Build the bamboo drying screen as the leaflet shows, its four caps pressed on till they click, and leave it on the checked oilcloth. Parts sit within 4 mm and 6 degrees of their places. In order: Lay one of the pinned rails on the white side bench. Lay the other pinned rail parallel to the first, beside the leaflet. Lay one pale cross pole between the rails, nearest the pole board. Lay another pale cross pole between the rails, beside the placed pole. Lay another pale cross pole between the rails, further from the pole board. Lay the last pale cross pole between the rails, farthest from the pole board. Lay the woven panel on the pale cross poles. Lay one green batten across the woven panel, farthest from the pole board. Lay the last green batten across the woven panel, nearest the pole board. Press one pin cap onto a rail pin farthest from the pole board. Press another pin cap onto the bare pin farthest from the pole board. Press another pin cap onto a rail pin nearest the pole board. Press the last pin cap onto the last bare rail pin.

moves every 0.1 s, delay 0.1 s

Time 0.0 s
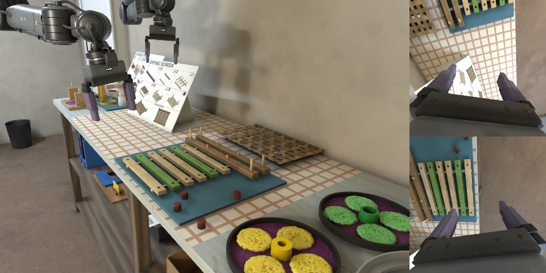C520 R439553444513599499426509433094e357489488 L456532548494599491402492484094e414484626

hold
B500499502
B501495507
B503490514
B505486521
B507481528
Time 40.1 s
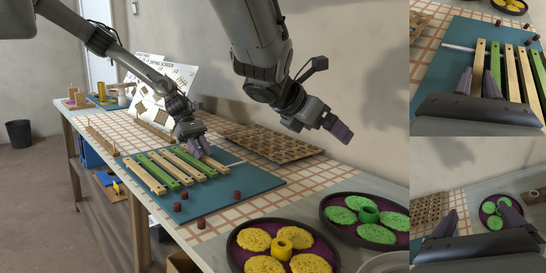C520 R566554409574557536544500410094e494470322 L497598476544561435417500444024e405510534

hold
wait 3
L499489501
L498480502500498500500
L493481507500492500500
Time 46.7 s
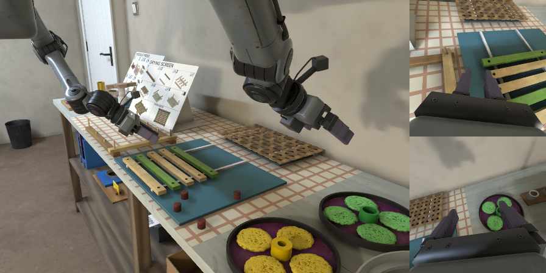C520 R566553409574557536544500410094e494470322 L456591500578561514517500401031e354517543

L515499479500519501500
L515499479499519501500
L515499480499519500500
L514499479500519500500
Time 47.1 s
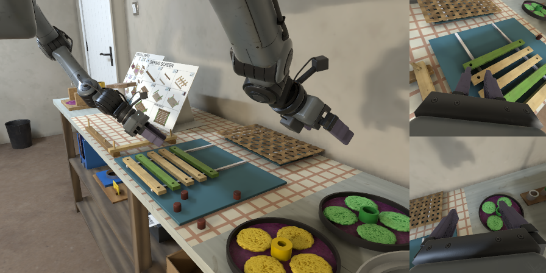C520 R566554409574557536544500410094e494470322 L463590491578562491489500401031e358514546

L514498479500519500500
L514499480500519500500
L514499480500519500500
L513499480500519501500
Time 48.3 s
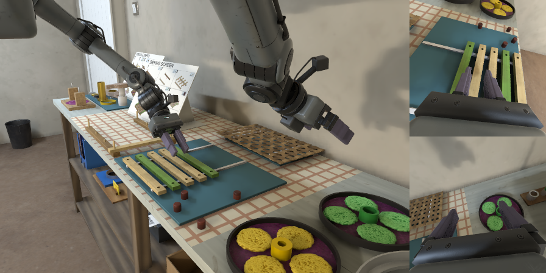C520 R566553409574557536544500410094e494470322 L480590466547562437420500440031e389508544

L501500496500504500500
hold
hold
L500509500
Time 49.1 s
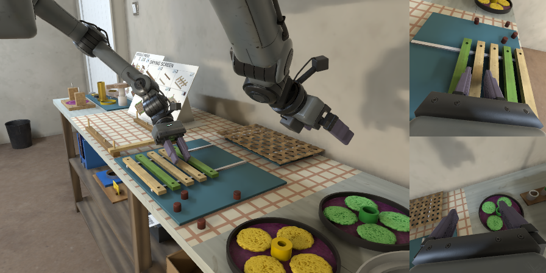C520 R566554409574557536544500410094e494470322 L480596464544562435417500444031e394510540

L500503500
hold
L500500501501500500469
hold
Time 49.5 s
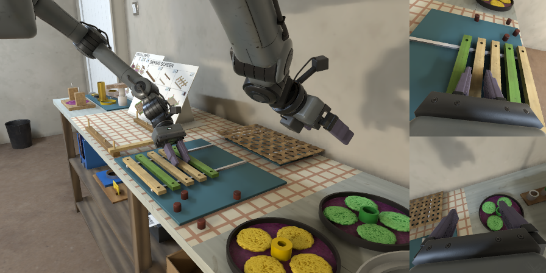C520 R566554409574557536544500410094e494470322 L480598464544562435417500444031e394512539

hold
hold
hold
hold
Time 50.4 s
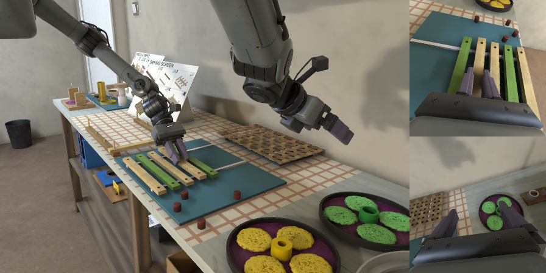C520 R566554409574557536544500410094e494470322 L480595464544562436417500444023e394511540

L489477517499487500500
L484481522499483500500
L483484525500482500500
L483487528500482500500
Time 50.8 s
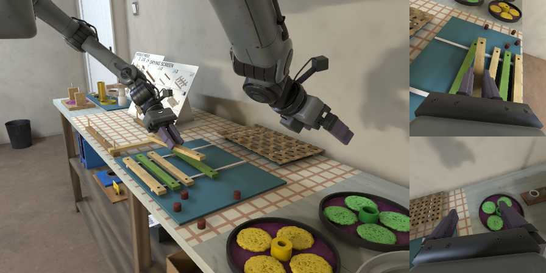C520 R565554409574557536544501410094e494470322 L475585472556562446431500428023e382507547

L482491530500481500500
L480495531500481500500
L478498531500481500500
L478500532500481499500
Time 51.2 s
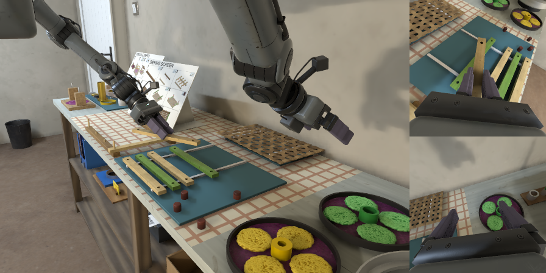C520 R566554409574557536544500410094e494470322 L467582486569563464454500411023e366504551

L478500533500481499500
L478500533500481500500
L478500532500481500500e477492501
L478500532500482500500
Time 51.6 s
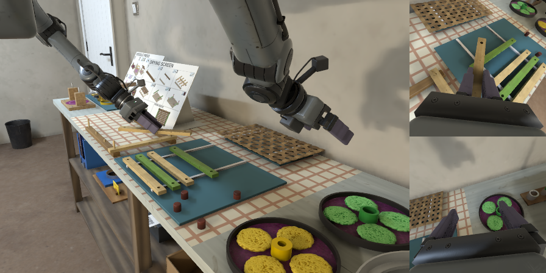C520 R566554409574557536544500410094e494470322 L457582500577562485481500402023e352502552

L477501533500482500500
L477501533500481500500
L476501533500481500500
L477503532500481500500
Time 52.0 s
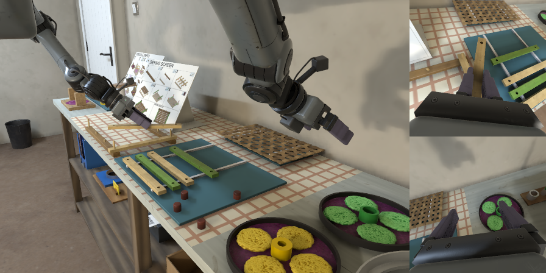C520 R565554409574557536544500410094e494470322 L446582514578563507509499400023e343498552

L478506531501481500500
L478510529501481500500
L479513527500482500500
L482515524500484500500
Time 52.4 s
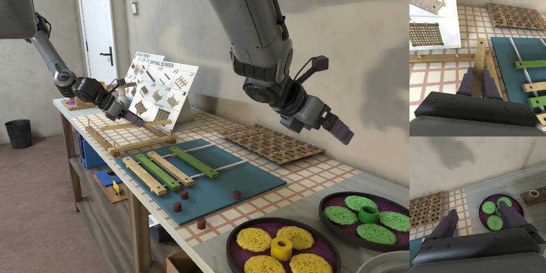C520 R566554409574557536544500410094e494470322 L436585528573563529537500407023e338498550

L485515520500486500500
L489512513500489500500
L493509509501492500500e506508498
L497505505
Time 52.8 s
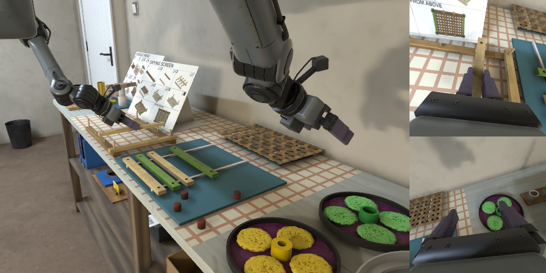C520 R566554409574557536544500410094e494470322 L430591535566562542554499416023e337502548

L500501502500499500500
hold
L500500500
L500501500
L500505500500499500500
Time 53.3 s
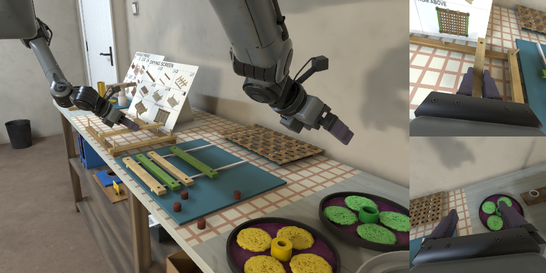C520 R566554409574557536544500410094e494470322 L430592536565562543556500417023e339503548

L499509500
L500509500
L500508500
L500508500
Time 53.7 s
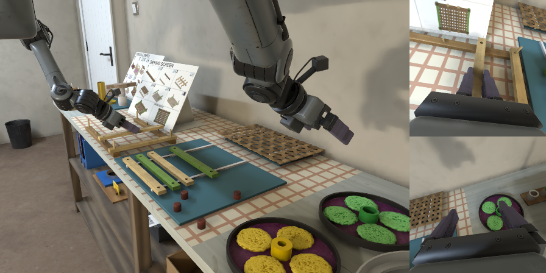C520 R566554409574557536544500410094e494470322 L430595536565562544556500417023e340505548

L500507500
L500505500
L500502500
hold
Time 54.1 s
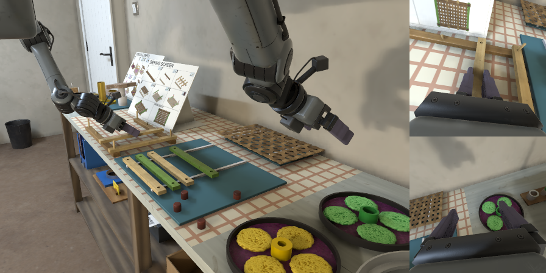C520 R566554409574557536544500410094e494470322 L430598536565562544556500417023e340507547

hold
L500501500500500500510
L500501500500500500508
hold
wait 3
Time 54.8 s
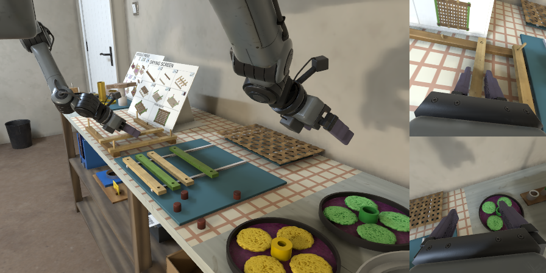C520 R566554409574557536544500410094e494470322 L430598536565562544556500417032e340507547

hold
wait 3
L500489499
L502479496500502500500
L508483487500508500500
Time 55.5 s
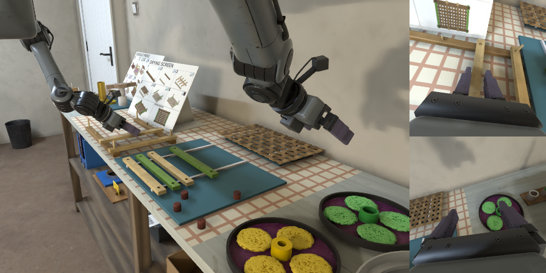C520 R566554409574557536544500410094e494470322 L430595536565562544556500417031e340506547

L515492477500514500500
L518498470500517500500
L519499468500518500500
L519499468500519500500
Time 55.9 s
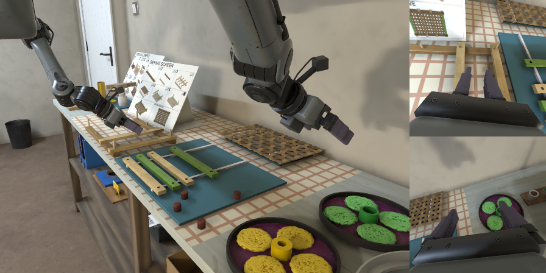C520 R566554409574557536544500410094e494470322 L436591525572562529538500407031e340504548

L519499468500519500500
L518499468500519500500
L518499467500519500500e513499504
L518499467499519500500
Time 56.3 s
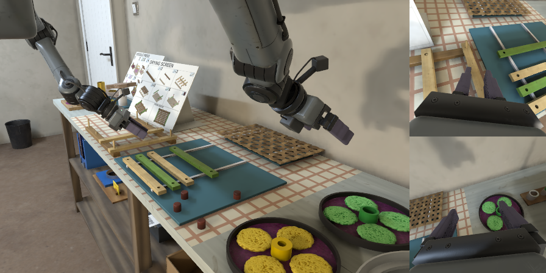C520 R566554409574557536544500410094e494470322 L445591511578562508510500400031e343504549

L518499468499519500500
L517499468500519500500
L517498467500519500500
L517498468500519500500
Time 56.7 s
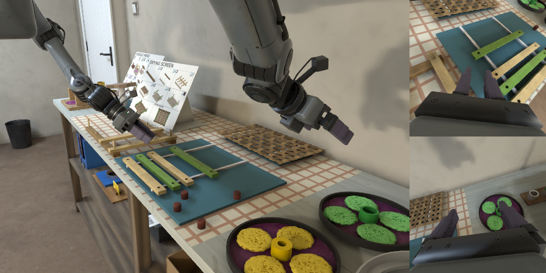C520 R566554409574557536544500410094e494470322 L452590497577562485481500402031e350505550

L517499468500519500500
L516499468500519500500
L516499468500519500500
L515499468500519501500e532501498
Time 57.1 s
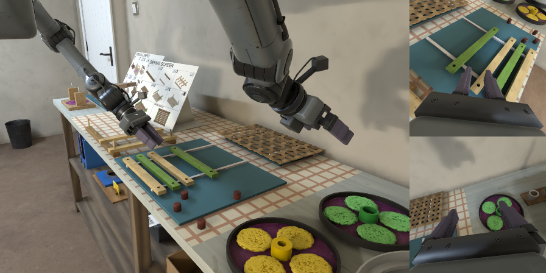C520 R566554409574557536544500410094e494470322 L460590483570562464454501411031e360507550

L515499468500518501500e535501497
L516499469500518500500
L515500469500519500500
L513500472500517500500
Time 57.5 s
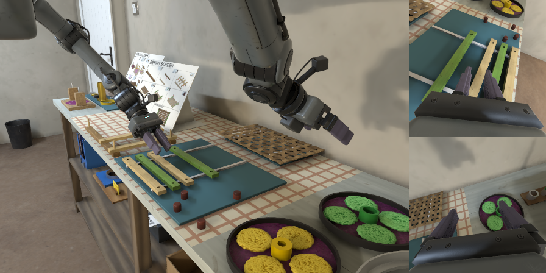C520 R566554409574557536544500410094e494470322 L467590469557562446431500428031e374508548

L511500476500514500500
L508500483500510500500
L505500488500507501500
L502500494500504501500
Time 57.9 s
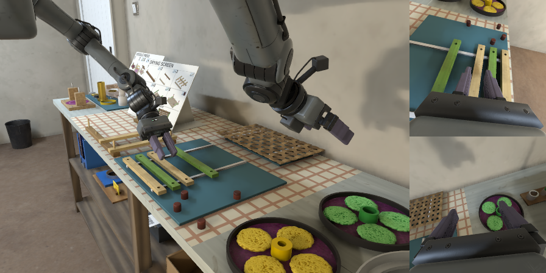C520 R566554409574557536544500410094e494470322 L471590459545562436418500442031e387509545

L501499498
hold
hold
L500509500
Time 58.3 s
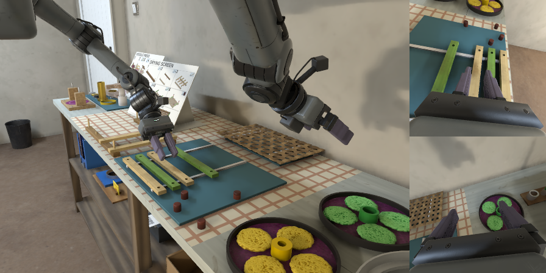C520 R566554409574557536544500410094e494470322 L471590458543563435417500444031e389508544

L501517500500500499500
L500519500
L500516500
L500510501
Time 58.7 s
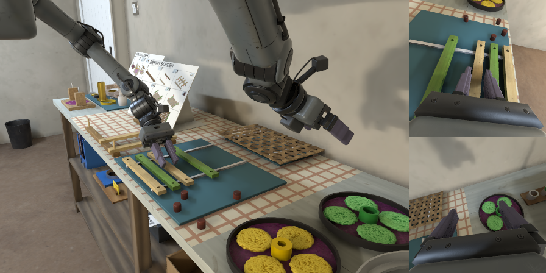C520 R566554409574557536544500410094e494470322 L472596458544562435417500444031e390511542

hold
hold
L500500500500500500469
hold
hold
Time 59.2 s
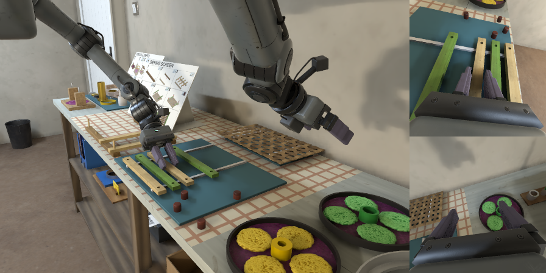C520 R566554409574557536544500410094e494470322 L471598458544562435417500444031e390512541

hold
hold
hold
L499489501
L498479504500498500500
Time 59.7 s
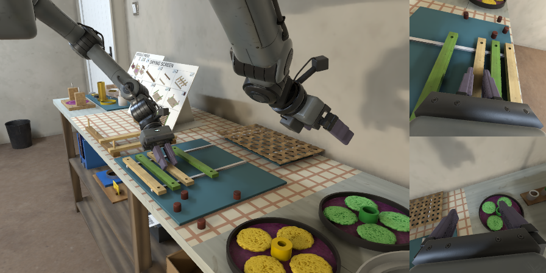C520 R566554409574557536544500410094e494470322 L471598458544562435417500444023e390512541

L492479517500492500500
L485483529500487500500
L480486536500483500500
L479488539499482500500
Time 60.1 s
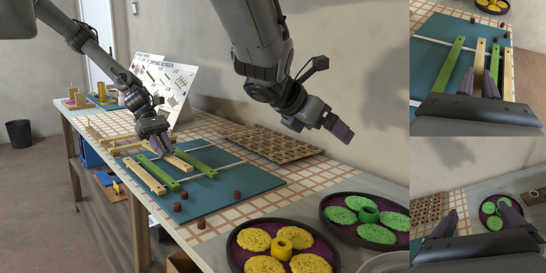C520 R566554409574557536544500410094e494470322 L468589465551562441424501435023e381508547

L479489540499481500500
L479490541500481500500e459484510
L478492541500481500500e461484507
L478494542500481500500e462484505
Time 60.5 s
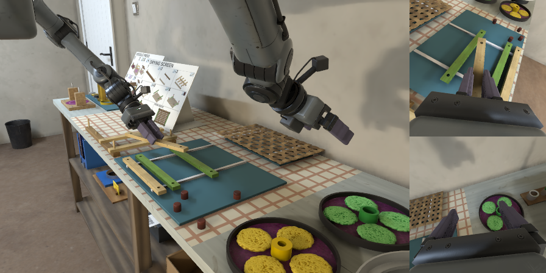C520 R566554409574557536544500410094e494470322 L459584483565562457445500417023e361502553

L477495542500482500500e465485502
L477496542500482499500e468486500
L477498542500481499500e471485500
L476500542500481500500
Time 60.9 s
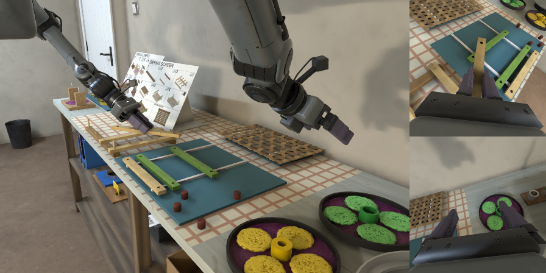C520 R566554409574557536544500410094e494470322 L449582502575562477470500404023e346495554

L476501543500481500500
L476503543500481500500
L476505542500481500500
L476506542500481500500
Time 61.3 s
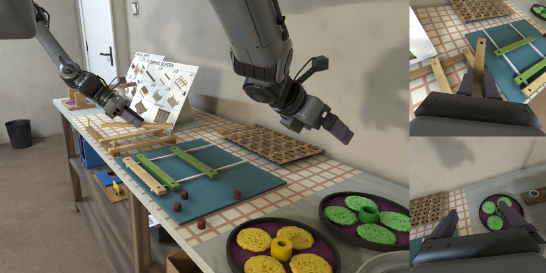C520 R566554409574557536544500410094e494470322 L438582520578562499499500400023e335489553

L476508542500481500500
L475509542501481500500
L475510541501482500500
L476511540500482500500
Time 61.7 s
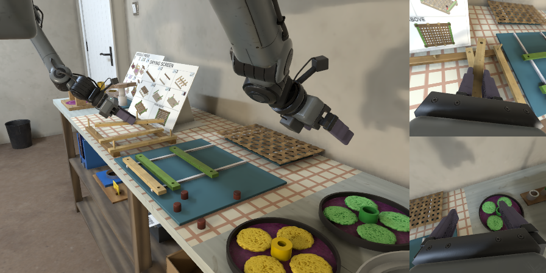C520 R566554409574557536544500410094e494470322 L427586539575562521527500404023e331487552

L478511536500483500500
L481509530500486500500
L485507523500489500500
L490505517500492500500
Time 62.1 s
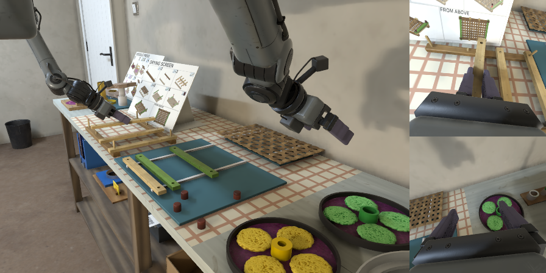C520 R566554409574557536544500410094e494470322 L417590554568562539550499413023e329487551

L495503508
hold
hold
hold
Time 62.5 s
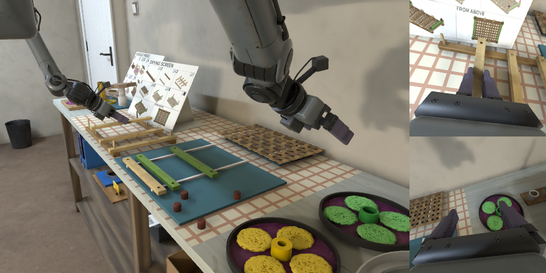C520 R566554409574557536544500410094e494470322 L414592559565562544556499417023e329488551

hold
L500505500501499501500
L500510500
L500510499
L500509500
